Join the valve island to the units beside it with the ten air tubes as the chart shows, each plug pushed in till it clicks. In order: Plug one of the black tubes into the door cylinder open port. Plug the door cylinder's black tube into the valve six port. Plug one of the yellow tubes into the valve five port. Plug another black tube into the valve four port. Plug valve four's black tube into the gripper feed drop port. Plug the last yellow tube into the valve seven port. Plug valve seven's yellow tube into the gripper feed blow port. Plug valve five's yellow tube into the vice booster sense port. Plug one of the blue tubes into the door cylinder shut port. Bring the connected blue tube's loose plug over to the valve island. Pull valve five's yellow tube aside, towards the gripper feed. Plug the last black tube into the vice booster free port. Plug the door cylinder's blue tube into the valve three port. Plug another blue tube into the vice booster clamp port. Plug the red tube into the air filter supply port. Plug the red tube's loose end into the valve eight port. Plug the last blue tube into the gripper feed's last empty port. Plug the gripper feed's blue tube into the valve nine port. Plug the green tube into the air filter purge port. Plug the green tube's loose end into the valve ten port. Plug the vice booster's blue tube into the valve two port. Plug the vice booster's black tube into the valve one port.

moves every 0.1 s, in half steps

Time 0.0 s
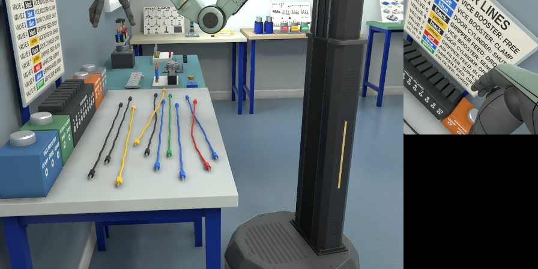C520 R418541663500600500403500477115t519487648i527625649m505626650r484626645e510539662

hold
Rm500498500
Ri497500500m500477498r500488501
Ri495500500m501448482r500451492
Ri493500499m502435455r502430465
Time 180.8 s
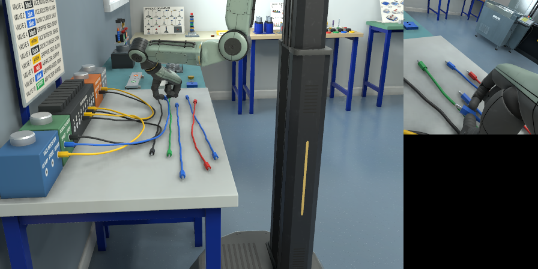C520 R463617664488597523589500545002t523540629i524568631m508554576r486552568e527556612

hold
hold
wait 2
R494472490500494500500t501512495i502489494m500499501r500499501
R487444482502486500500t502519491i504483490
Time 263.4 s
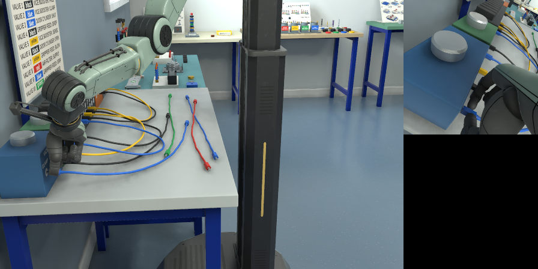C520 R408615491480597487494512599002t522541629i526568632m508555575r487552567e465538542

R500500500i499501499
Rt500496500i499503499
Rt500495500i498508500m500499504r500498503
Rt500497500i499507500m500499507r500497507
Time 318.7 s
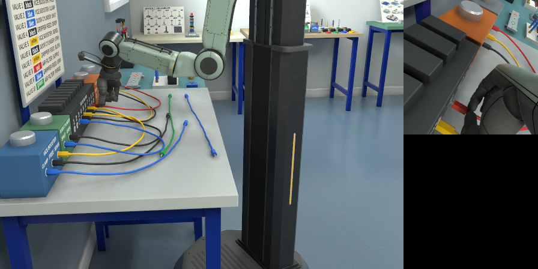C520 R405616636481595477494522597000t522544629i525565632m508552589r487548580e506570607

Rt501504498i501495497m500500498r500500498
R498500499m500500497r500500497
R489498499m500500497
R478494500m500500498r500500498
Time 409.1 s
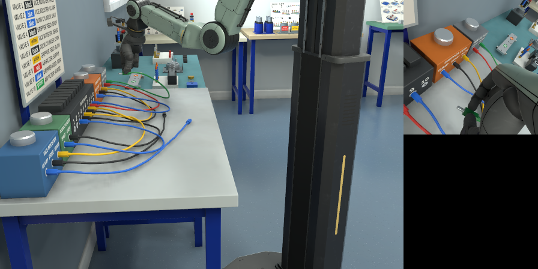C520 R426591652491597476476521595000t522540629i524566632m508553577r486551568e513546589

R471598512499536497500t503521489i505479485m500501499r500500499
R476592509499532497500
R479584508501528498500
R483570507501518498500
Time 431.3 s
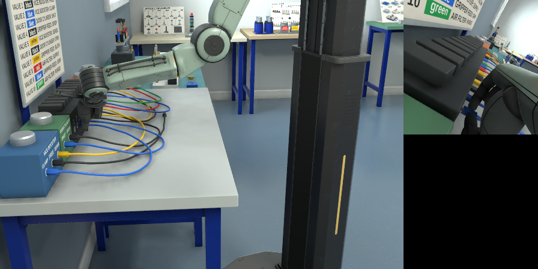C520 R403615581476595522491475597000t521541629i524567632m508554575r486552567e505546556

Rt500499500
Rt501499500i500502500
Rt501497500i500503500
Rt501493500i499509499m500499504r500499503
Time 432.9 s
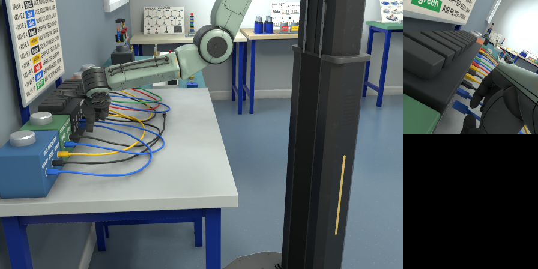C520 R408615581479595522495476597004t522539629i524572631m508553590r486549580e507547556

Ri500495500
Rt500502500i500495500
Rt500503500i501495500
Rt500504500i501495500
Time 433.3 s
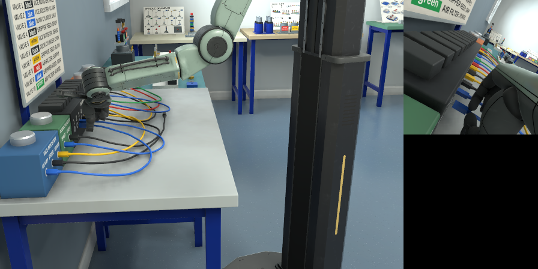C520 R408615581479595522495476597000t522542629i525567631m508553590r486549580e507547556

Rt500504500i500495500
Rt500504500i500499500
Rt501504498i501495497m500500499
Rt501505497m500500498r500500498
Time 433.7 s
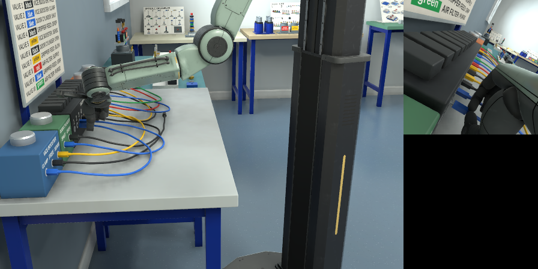C520 R408615581479595522495476597000t522545629i525565631m508553589r486549580e507547556

R498500499i501494497m500500497r500500497
R488496498m500500497
R478494497r500500498
R469492492m500500498
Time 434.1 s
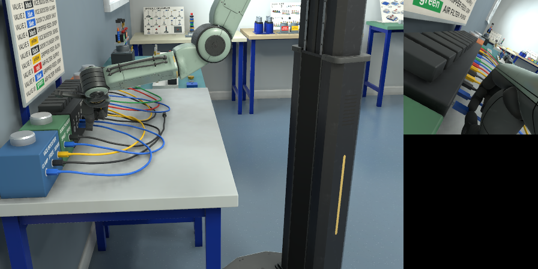C520 R407615581480595523496476597000t522545629i525564631m508553586r486549576e505546555

R464492486r500500499
R462488488t501505498i501494497m500500498r500501499
R467490491t501503499
R466488500t501504498
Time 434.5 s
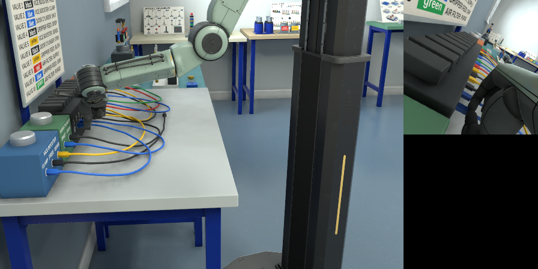C520 R406614580481595523496476597000t522546628i525565632m508553584r486549575e503544554

R467490504i502492496
R467496504t501505497i502492495r500500499
R472502501t501506497i502492495
R489502501t501507497i502491495
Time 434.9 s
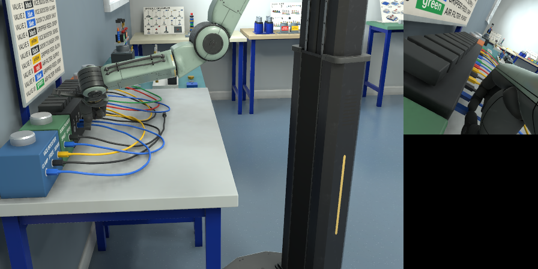C520 R406615581480595523496476597000t522545628i525565632m508553584r486549574e503545555

R504502499t501508497i502491495m500500499r500500499
R506504500
Rt501509496i502490494r500500499
R504500499
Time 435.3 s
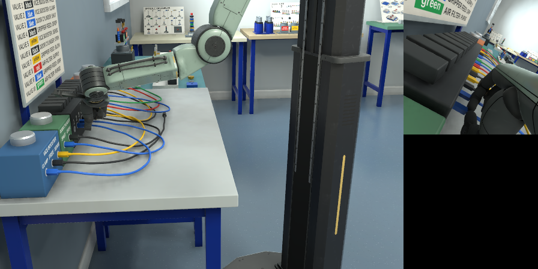C520 R407615581479595522495476597000t523545629i527565632m508553583r486549574e506546555

Rt501510495i501488493m500500499r500500499
hold
Rt501511494i501488492m500500498
Rt501507496i502494495m500500501r500500501
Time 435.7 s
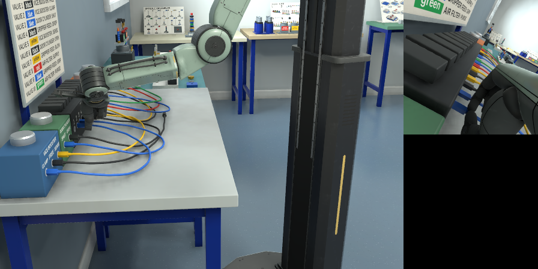C520 R407615581479595522495476597000t522545629i525564632m508553582r486549573e506546555

Rt500500498i500503497m500500503r500499504
Rt500494500i499509499m500500503r500499506
Rt499493501i498510500m499500506r500499506
Rt500494501m500499504
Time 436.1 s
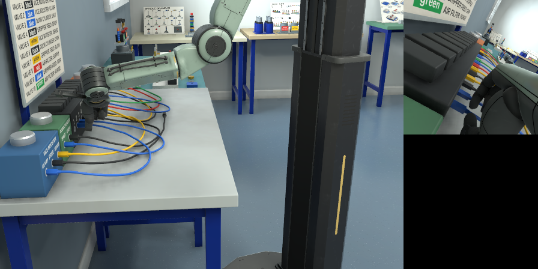C520 R407615581479595522495476597004t522540629i524573631m508552587r486548579e506546555

Ri500503500m500500504
hold
R502496501
R511480497
R522464497500502500500
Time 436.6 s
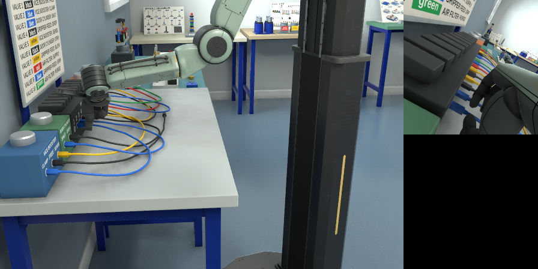C520 R408613581479595522495476597006t522538629i524574630m508553589r486548580e508547556

R535458509497514501500
R544462525496528501500t500499500i500501500
R548472539496534501500t500497500i499503500
R552486548496536501500
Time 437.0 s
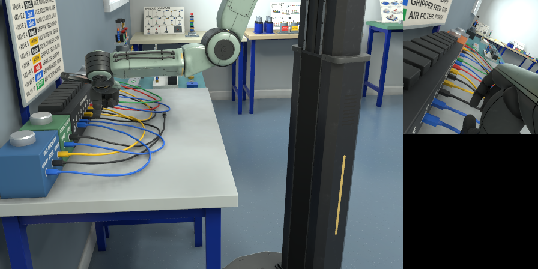C520 R416605584481596523509479597007t522538629i524575630m508553589r486548580e512549557

R552494553495536503500
R552496555495538503500
R552498555495538503500
R550500554495536503500
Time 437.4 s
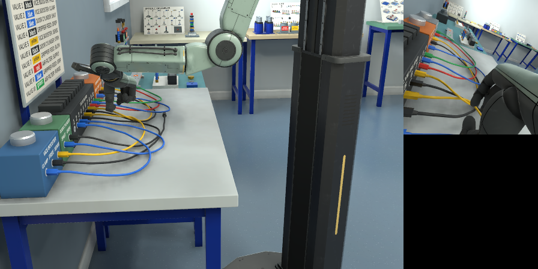C520 R427604595485596523535483592010t522536629i523577631m508553589r486548580e515550561

R549500556495536503500
R549500556495536503500
R550500554497536503500
R550500554498536506500
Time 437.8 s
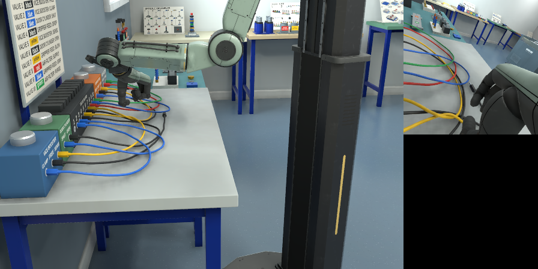C520 R440604609489597522562489578010t522536629i523577631m508553589r486548580e517551566

R550500554498536506500
R550502554497536503500
R550504554498536506500
R552508555499536508500
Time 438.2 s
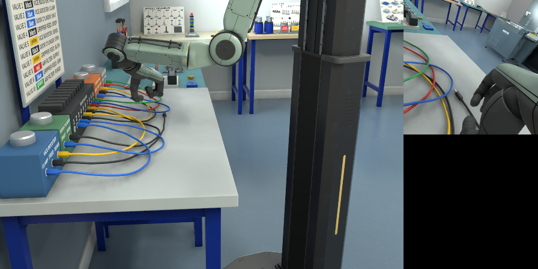C520 R451605621490597523581494558010t522536629i523577631m508553589r486548580e518551570

R550512554500536506500
R546518551499536504500
R539526542499534504500
R529534533499528504500
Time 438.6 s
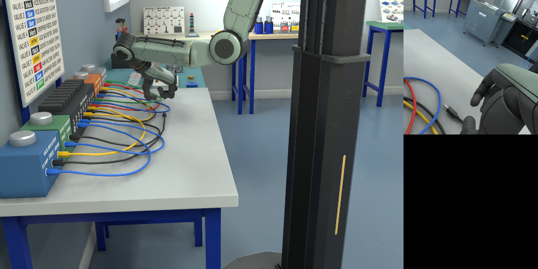C520 R461609632492597524594499534010t522536629i523577631m508553589r486548580e519551575

R520538521499518502500
R513538513500510500500
R506524506
hold
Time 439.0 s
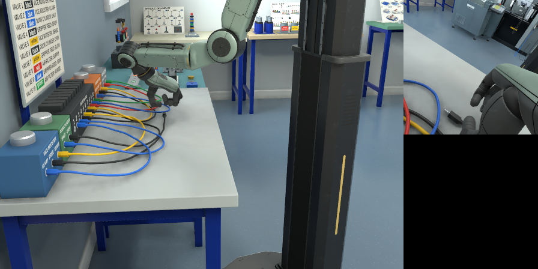C520 R464616635494597525597500525010t522536629i523577631m508553589r486548580e518550577

hold
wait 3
R498498499
hold
hold
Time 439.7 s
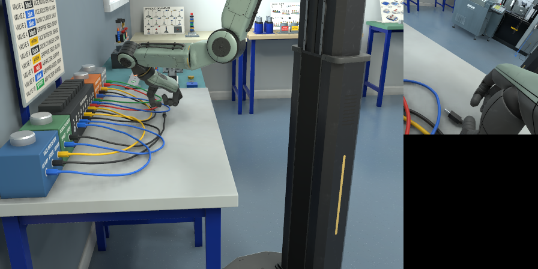C520 R464616635493597525597500525010t522536629i523577631m508553589r486548580e518550577

hold
R497520510
R496538518
R496542518
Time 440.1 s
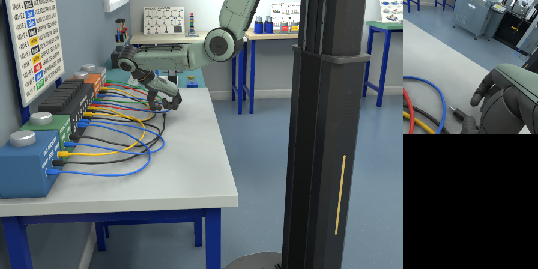C520 R464620637494597525597500525010t522536629i523577631m508553589r486548580e516550578

R498536514502498501500
R498528508
R502520501
R501510498
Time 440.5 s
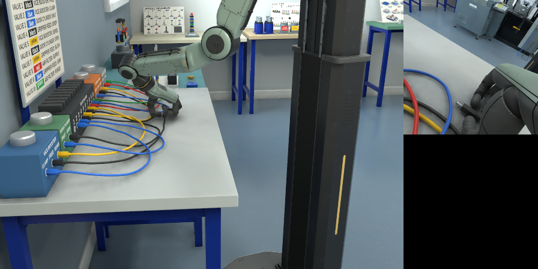C520 R463627639493596526597500526010t522536629i523577631m508553589r486548580e514549579

hold
hold
Rt499502500i500498500
Rt500505500i501495500
hold
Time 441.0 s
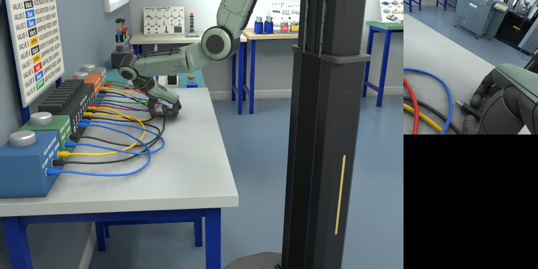C520 R463627639493596526597500526006t522538629i524574631m508553589r486548580e514549579

Ri501495500
Ri500495500
Ri500495500
Rt500498500i500499500
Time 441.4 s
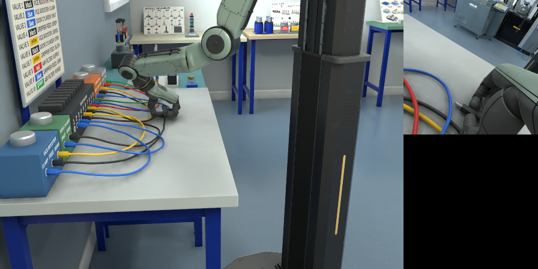C520 R463627639493596526597500526003t522540629i524570631m508553589r486548580e514549579

Rt500503498i501495498m500500499r500500498
R501500498m500500498
R501492490m500500497r500501497
R502484480t500503499
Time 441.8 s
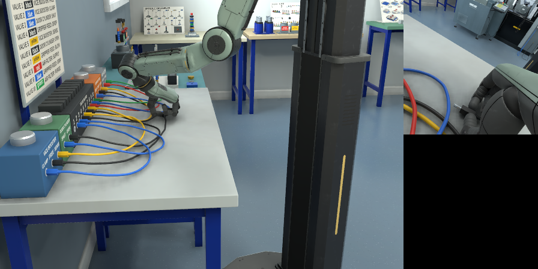C520 R463627638493596526596500526001t522540628i525568630m508553588r486548578e515549579

R503478465t500504499i500496498m500500498r500500498
R503470459t501505499i501496498m500500498r500500498
R503462472t501506498i501495498
R502460488i501494498m500500498
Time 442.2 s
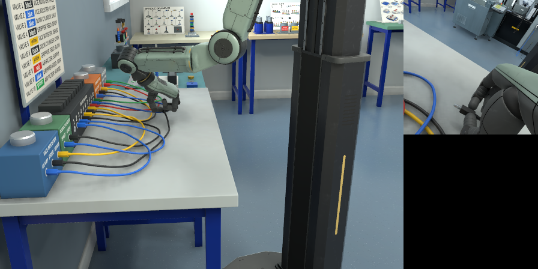C520 R464620631493596526596500526001t522541628i525568630m508553585r486549575e519551575

R501474498t501507497i501493497r500500499
R500492500i501492496
Rt501509497i502492496m500500499r500500499
Rt501509496i502491495m500500498r500501498
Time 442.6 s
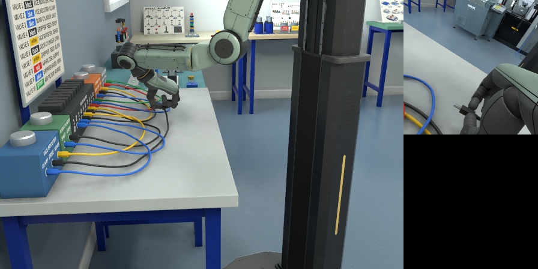C520 R464617631493596526596500526000t522541629i525567631m508553583r486549574e519551575

R503498497t501510496m500500497r500501497
R522488478501490498500i501490494m500500496r500501497
R540478456501478496500r500501497
R551472439503470499500t501511495i502489494m500500496r500501497
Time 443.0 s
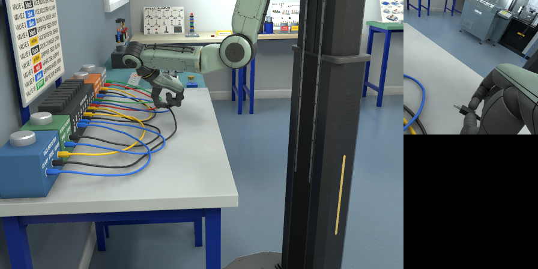C520 R469613625492596525593498537000t522541629i524567631m508553579r486551570e527553571

R553470429504464501500t501512494i502488493m500501497r500501497
R543468426504462501500
R529468423504462501500t502513494i503487493
R517470423505462504500t502514493i503487492m500500501r500500501
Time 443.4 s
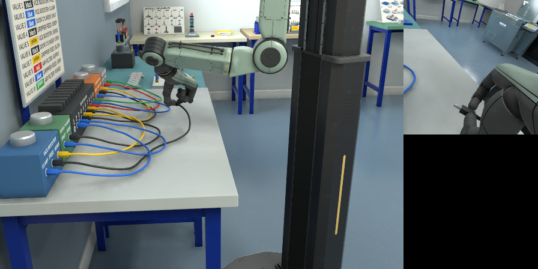C520 R478606608483595525579498561000t522541629i526567631m508554577r486551568e549556564

R508472425505462504500i503486492
R500472424505464504500i501486491m500500502
R487472422503464505500t502515492i500485491
R465474427503462503500
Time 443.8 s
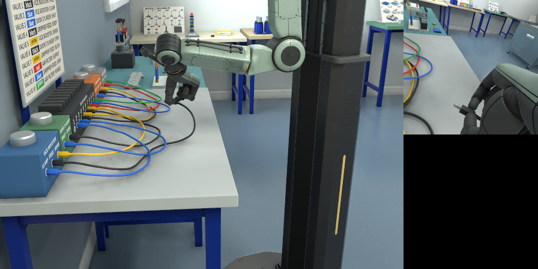C520 R476600591474594523559497580000t522541629i525567631m508554579r486551569e560555566

R440476432505462497500
R418480442507466492500t502517491i502484489m500500499
R402486451506470487500
R395490461507476484500i502483489r500500499
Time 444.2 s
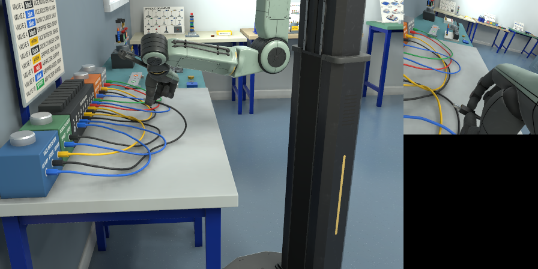C520 R460596580474594522540490591000t523541629i527567631m508554578r486551569e548556564

R392492471508480482500t502516492i501485490m500500498
R392498475507476485500t502517491i502483489
R395506480505470491500t503519489i503481487r500500499
R401522482506466496500t503520489
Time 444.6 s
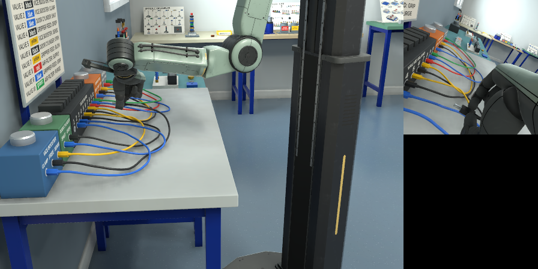C520 R434597574481595524517480596000t522541629i525567631m508554576r486551568e527553557

R408538485507464498500i504480487
R428556489504464501500
R447568493503468503500
R468564496501480503500
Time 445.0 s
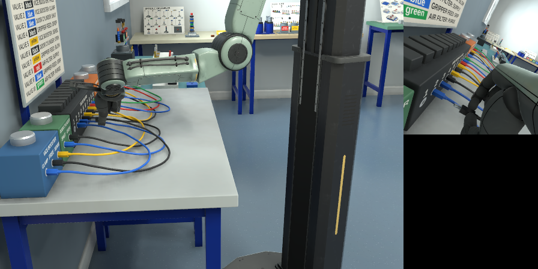C520 R420608572478595523496476597000t522541629i525567632m508554576r486551568e520551555

R480552498
R490530499499498502500
R498510499499498502500
Rt504519490i504482488m500500499r500501499
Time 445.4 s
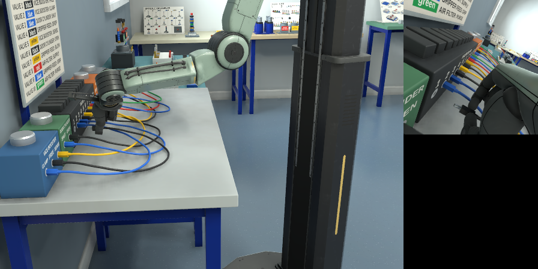C520 R417615572476595522492475597000t522541629i525567632m508554576r486551568e518551555

Rt503514492i503485490m500501498
Rt502510495i502489493r500501498
Ri502490494r500500499
R491502501t502509496m500500501
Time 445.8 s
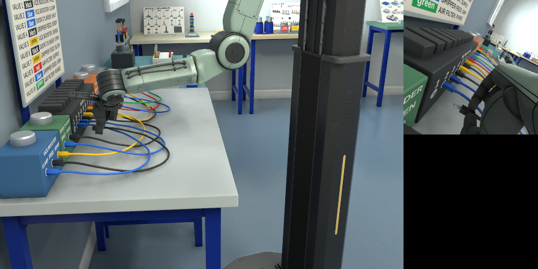C520 R417615572476595522492476597001t522541629i524567632m508555574r486552566e518551555

R475502500501502498500r500500501
R465500499
R463500498501502498500t501511495i502489493
R473500500t502512494i503488492
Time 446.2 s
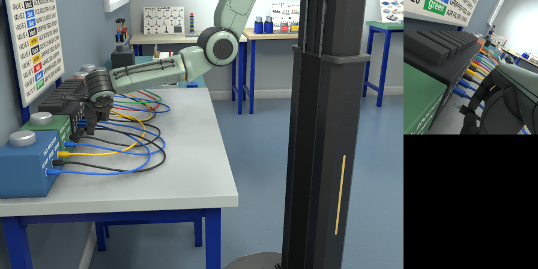C520 R411615572477595523493475597001t523541629i524567632m508555575r486552567e510548553

Rt502513494i503487492
Rt502514493i503486491
hold
Rt501512494i500488492
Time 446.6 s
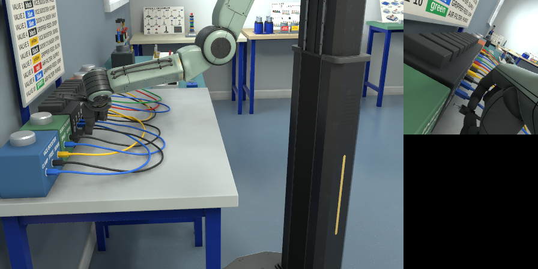C520 R409615572477595523493475597000t522541629i526567631m508555575r486552567e508547553

Rt502509496i501490494
hold
Ri502490494
hold
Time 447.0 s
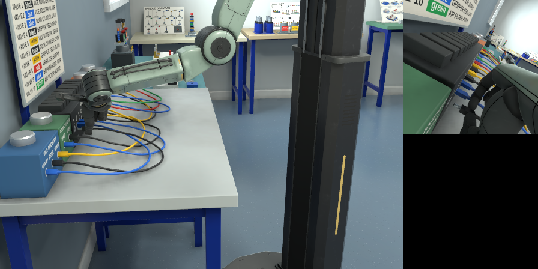C520 R409615572477595523493475597001t523541629i525567631m508555575r486552567e509547553

hold
hold
R492500498
R486500498
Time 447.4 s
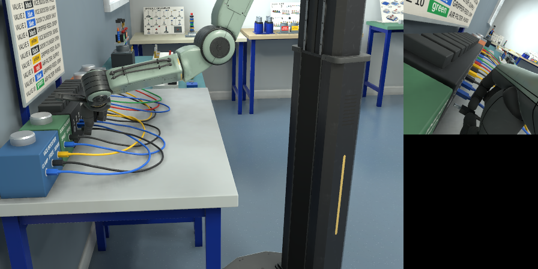C520 R408615572477595523493475597001t523541629i525567631m508555575r486552567e508547552

R486500498
R489500501
R489500501
R488498498
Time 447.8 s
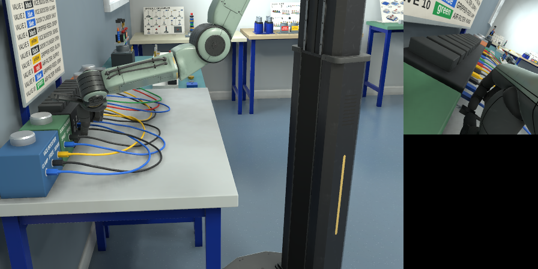C520 R406615572477595523493475597001t523541629i525567631m508555575r486552567e505545552

R490500499t502511495i502489493
Rt502513494i502487492
Rt502515493i502485491
R495500496t503517491i503484489
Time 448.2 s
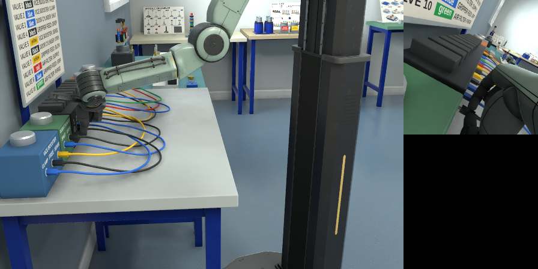C520 R405615572477595523493475597000t523542629i527568632m508555575r486552567e504545552

Rt503520489i503481487
R495496496i501479485
hold
R494498498
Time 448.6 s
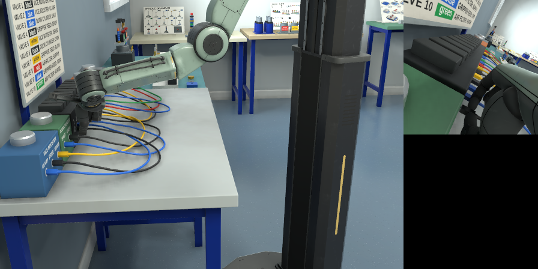C520 R405615571477595523493475597000t522542629i525568632m508555575r486552567e503544551

R492500498
hold
hold
R492500499
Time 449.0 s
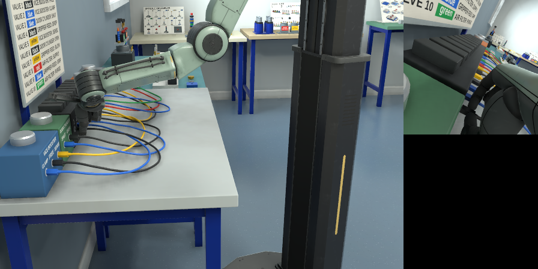C520 R405615571477595523493475597000t522542629i525568632m508555575r486552567e503544551

Rt503515492i502484490
Rt501505498i501494497
R490500497t500499500i499500500
R490500497i499501500
